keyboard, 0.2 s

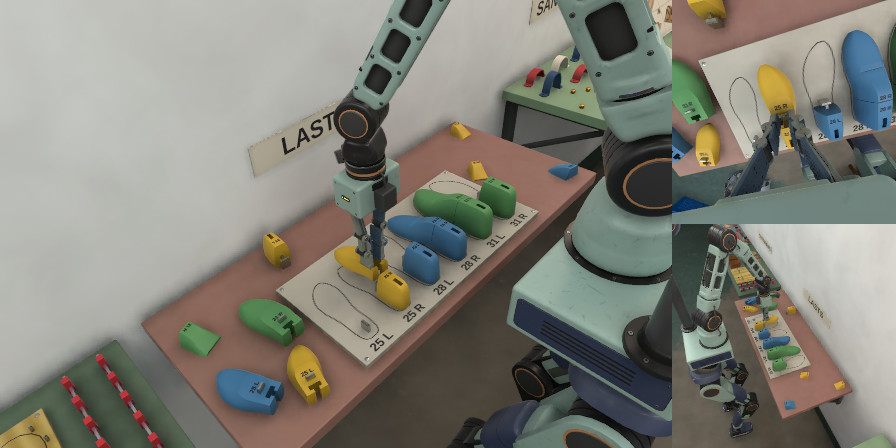R 4 626 657, 0 100 0, 73 0 68, 15. Base. Camera 724, -6 64 76, 100 10 0

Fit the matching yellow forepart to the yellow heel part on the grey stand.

> d4 f5 s5 q1 x15
